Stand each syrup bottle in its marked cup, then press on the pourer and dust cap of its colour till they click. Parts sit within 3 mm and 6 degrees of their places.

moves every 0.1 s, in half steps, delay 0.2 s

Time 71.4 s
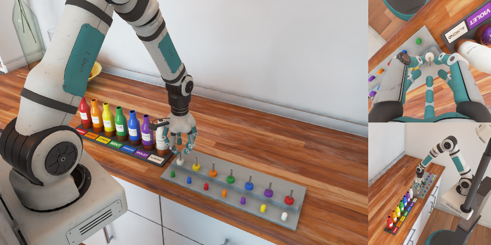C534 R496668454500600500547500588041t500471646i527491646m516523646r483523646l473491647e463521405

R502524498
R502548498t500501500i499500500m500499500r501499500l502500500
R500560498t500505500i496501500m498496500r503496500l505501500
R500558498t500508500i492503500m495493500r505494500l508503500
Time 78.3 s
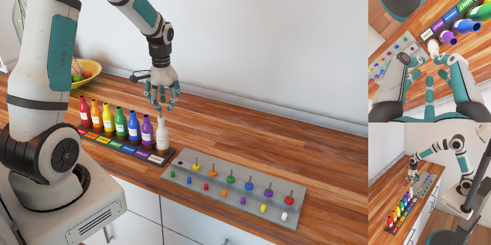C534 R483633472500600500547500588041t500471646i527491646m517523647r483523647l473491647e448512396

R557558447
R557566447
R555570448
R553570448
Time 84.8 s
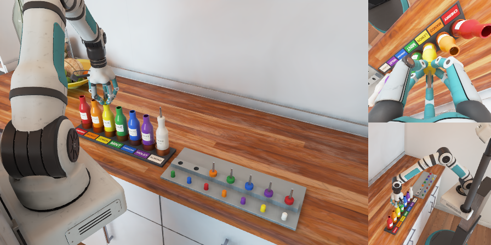C534 R420649507500600500547500588021t500481645i518494645m511515646r489515646l482494646e427529423

R501538496t500518490i476508485m484480484r515479484l525508484
R501534496t500519488i473509482m483478481r517477481l527509481
R501520496
R501504496
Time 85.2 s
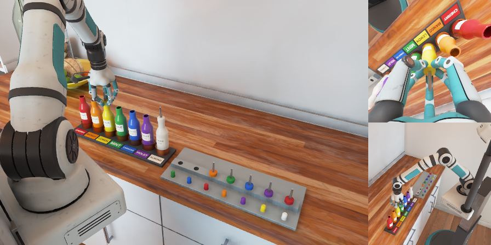C534 R420650507500600501547499588020t500481645i518494645m511514645r489514645l482494645e427530424

R501490496t500519489
R501476496
R501474496t500517490i476508484m485480484r515480484l524508484
R501482494t500519490i474508483m484479483r516478483l526508483
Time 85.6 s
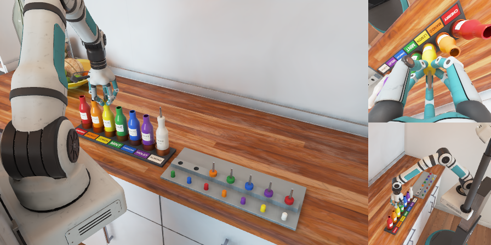C534 R420650507500600500547500588020t500481645i518494645m511514645r489514645l483495645e427529423

R501492496t500513493i481506489m488484489r512484489l519506489
R500494498
Rt500516491i478507486m486482486r514481485l522507486
Rt500518490i475508484m484479483r516479483l525508483
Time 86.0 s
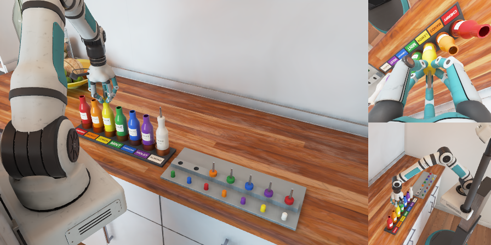C534 R420647507500600500547500588021t500481645i518494645m511515645r489515646l482494645e427527422

R501498496t500520488i473509481m483477480r517477480l528509480
R501508496
R500520498t500515491i479507487m487482486r514482486l521507486
R500518498t500505497i492502496m495494496r505493496l508502496
R499506496t500499500i500499500m500501500r500500501l499500500
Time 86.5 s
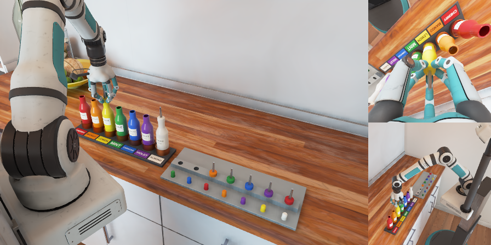C534 R420648507500600500547500588021t500482645i518494645m511515645r489515645l482495645e427528422

Ri501500500r500501500
Rm500501500r500501500
Rt500499500i500500499m500501500r500501500l500500499
Rt500497500i502499500m502502500r498502500l498499500
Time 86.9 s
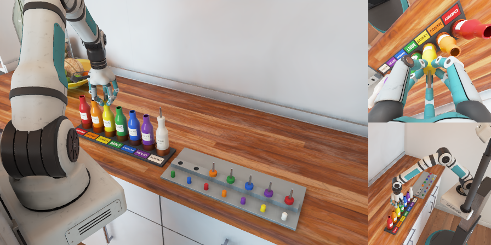C534 R420650507500600500547500588024t500480646i519494646m512516646r488516647l480494646e427529423

Rt500493500i507498500m505506500r495506499l493498500
R502490498t500493501i508497501r495507500l492497501
R501466496i506498501r497505501l494498501
R505438493r499502501l498499501
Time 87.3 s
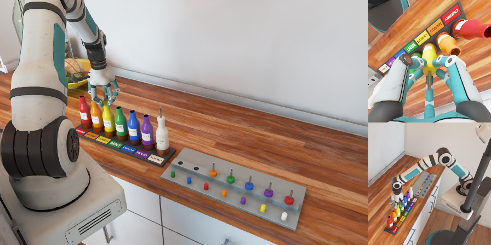C534 R420650507500600500547500588033t500475646i523493645m515520646r485519646l477493646e427529423

R510418488
R524414482
R542430470
R562454457
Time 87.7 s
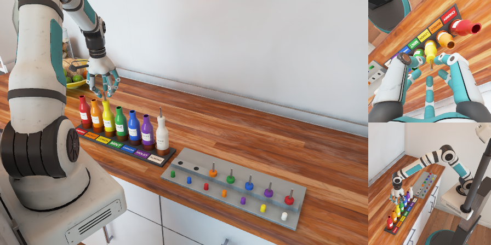C534 R422636506500600500547500588041t500472647i527491646m517523646r483523647l473491647e428524418

R579480446
R588496441
R592502440
R590502440
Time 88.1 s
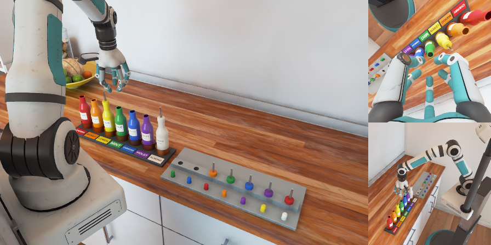C534 R437628496500600500547500588041t500472647i527491646m517523646r483523647l473491647e433516408

R590502438
R590502438
R590502438
R590504440
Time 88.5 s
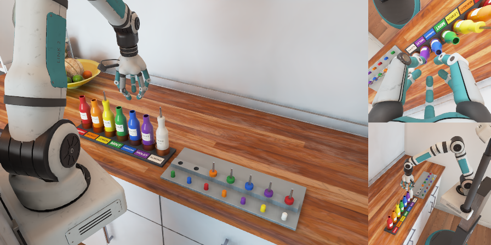C534 R457629483499600500547500588041t500472647i527491646m517523646r483523647l473491647e439512400

R590508440
R590516440
R586526441
R583538444
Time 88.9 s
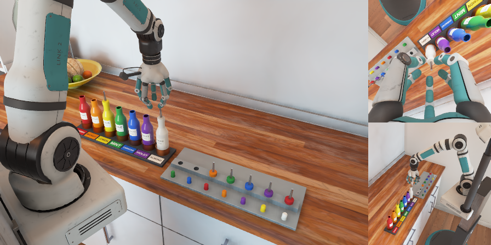C534 R477631470499600500547500588041t500472647i527491646m517523646r483523647l473491647e445510393

R579550446
R577554448
R577556448
R577556446
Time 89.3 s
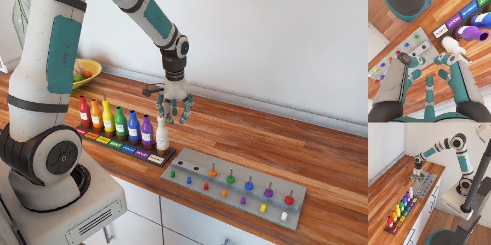C534 R497642457499600500547500588041t500472647i527491646m517523646r483523647l473491647e455512394

R575556447
R575556449
R574560451
R564558456
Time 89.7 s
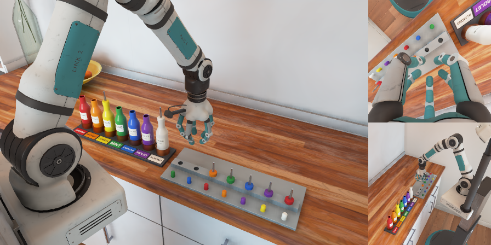C534 R512654447499600500547500588041t500472647i527491646m517523646r483523647l473491647e463516395

R548552467
R531538477
R512518488
hold
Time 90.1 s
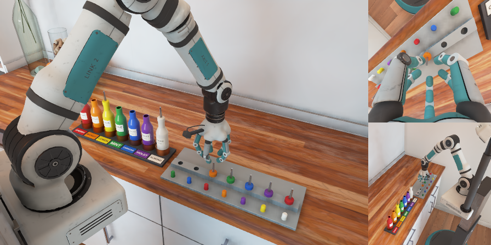C534 R525666439499600500547500588041t500472647i527491646m517523646r483523647l473491647e475523397

hold
hold
hold
R500526498
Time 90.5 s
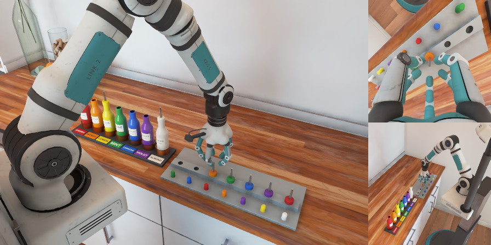C534 R525667439500600500547500588041t500472647i527491646m517523646r483523647l473491647e477525398

R500552498t500502500i499500500m499500500r501498500l502501500
R500562498t500506500i496501500m497497500r503496500l505502500
R500558498t500509500i492503500m495494500r505493500l508503500
R497542496t500505500i490503501m494492501r503496500l505501500
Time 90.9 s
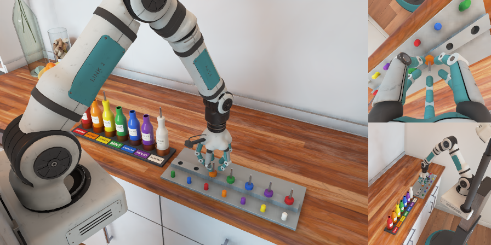C534 R525675439500600500547500588039t500473647i527491646m517523646r484522647l474492647e480528400

R497524496t500505500i495502500m498496500r503495500l506501500
R500508498t500504500i495502500m497496500r503496500l505501500
Rt500504498i494502497m497496497r504495497l506502497
Rt500511494i484505491m491487492r509488491l515505491
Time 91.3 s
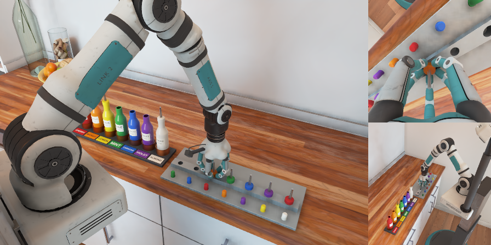C534 R525683439500600500547500588025t500480647i519494647m512517647r488517647l480493647e484534403

Rt500517489i476507484m486481485r514481484l523508484
R500494498t500515491i479507486m487483487r513483487l520507487
R500474498t500515491i478507486m487482487r513482487l521507486
R498448500t500517490i476508484m485480485r514480485l524508484
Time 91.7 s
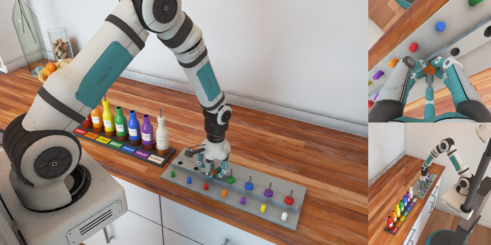C534 R525683439500600500547500588021t500482646i518494646m511515646r489515646l482494646e484534404

R489422506t500518489i475508482m484479483r515479483l525508483
R475408512
R457412524
R438426535i475508482r515478483l525509482
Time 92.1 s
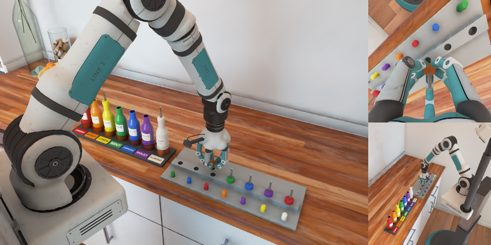C534 R524671440500600500547500588021t500482646i517494646m511515646r489515646l482494646e479528400

R429434541
R425440543
R424442545t500519489i474509482m483478482r516478482l526508482
R423442543
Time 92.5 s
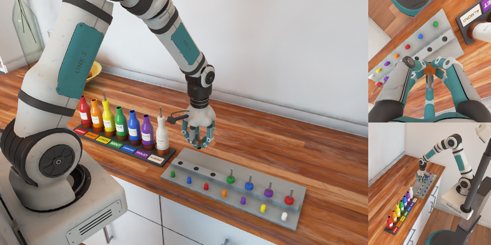C534 R510654448500600500547500588021t500482646i517494646m511515646r489515646l482494646e466518397

R425440543
R425440543
R426440545
R424442545
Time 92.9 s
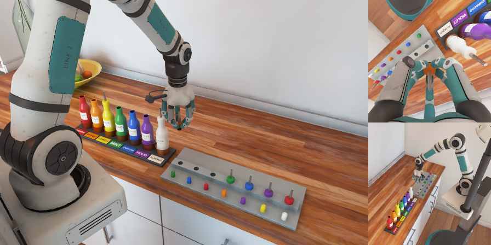C534 R493642459501600500547500588021t500482646i517495646m511515646r489515646l482494646e454512394

R420450546t500518489m484479483
R418460548
R414472551
R412484551
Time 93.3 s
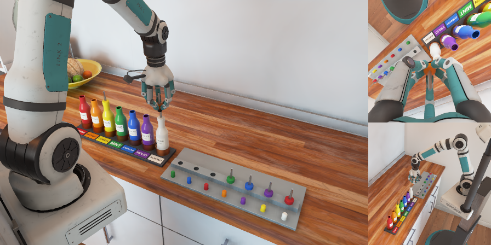C534 R476630470500600500547500588021t500482646i517495646m511515646r489515646l482494646e445509392

R410490551
R411492553
R411492553
R410494551
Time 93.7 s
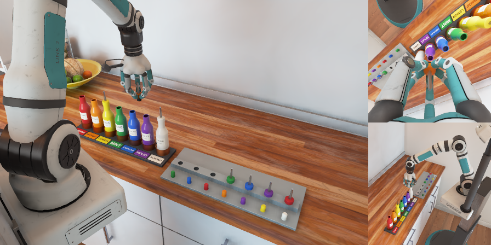C534 R454627484500600500547500588021t500482646i517495646m511515646r489515646l482494646e438511398

R410494551
R411492553
R411492553
R410496551
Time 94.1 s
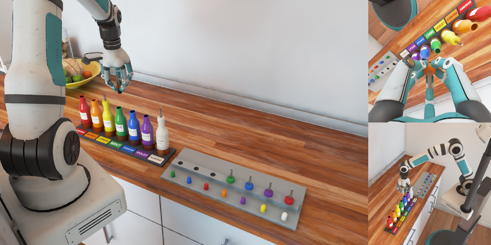C534 R437626495500600500547500588021t500482646i517495646m511515646r489515646l482494646e434514404

R414510549
R418528548
R431552540
R444568532
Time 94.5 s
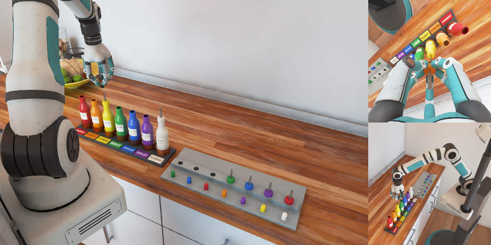C534 R418627507500600500547500588021t500482646i517495646m511515646r489515646l482494646e427520414

R462566520i475508483m483479483l526509482
R477550511
R490526503
hold
